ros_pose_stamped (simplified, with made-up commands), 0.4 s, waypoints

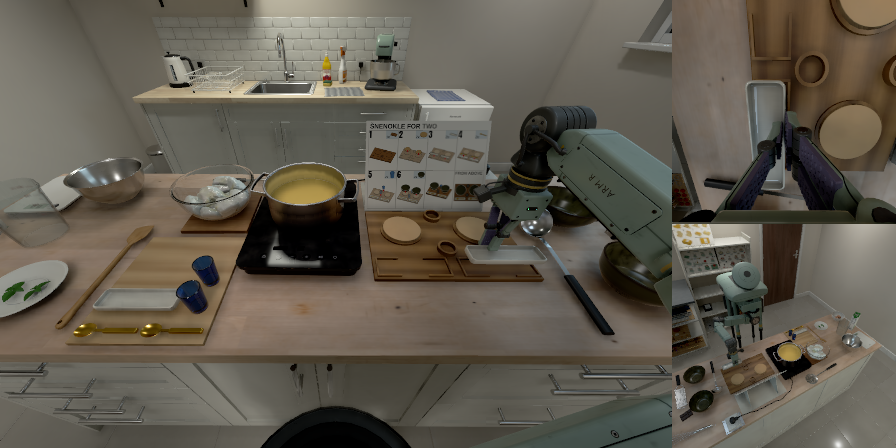R 631 -349 77, -2 0 -100, 100 0 -2, 2. Base. Head 0 40. Camera 241 0 458, 76 0 -64, 0 -100 0
pose: {position: {x: 0.6307, y: -0.3489, z: 0.0765}, orientation: {x: -0.709, y: -0.705, z: 0.007, w: 0.008}}
gripper: {position: 0.0024}
base: {forward: 0.0000, left: 0.0000, turn_left: 0.000}
head: {pan: -0.001, tilt: 0.700}

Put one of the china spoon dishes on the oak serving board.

pose: {position: {x: 0.6318, y: -0.3558, z: 0.0602}, orientation: {x: -0.709, y: -0.705, z: 0.008, w: 0.005}}
gripper: {position: 0.0000}
base: {forward: -0.0002, left: 0.0001, turn_left: 0.000}
